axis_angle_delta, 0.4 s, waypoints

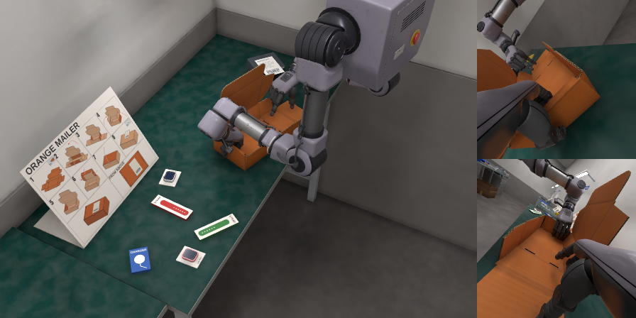R 350 -86 810, -2 29 -96, 18 94 28, 73, tips 16 -14 122, 26 105 125, 5 43 74, -11 40 66, -27 37 60. L 355 207 800, 21 4 -98, 10 99 6, 23, tips 15 -30 123, 22 -69 125, 5 -68 125, -12 -65 121, -32 -68 109. Base. Camera -524 1213 2112, 45 -54 -71, -77 -64 0

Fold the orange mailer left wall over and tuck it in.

right position: -0.2 0.0 -0.9; rotation: 0.95 -0.14 0.27 2.4; gripper: 5.8; thumb: -0.6 0.6 0.1; index: 0.0 0.0 0.0; middle: 0.0 0.0 0.0; ring: 0.0 0.0 0.0; little: 0.0 0.0 0.0
left position: 0.0 -0.3 -0.1; rotation: -0.98 0.12 -0.16 3.2; gripper: 0.6; thumb: 0.3 -2.7 -1.0; index: -0.1 1.1 -0.2; middle: 0.0 0.4 -0.1; ring: 0.0 0.3 -0.1; little: 0.1 0.1 0.0
base: 0.0 0.0 0.0
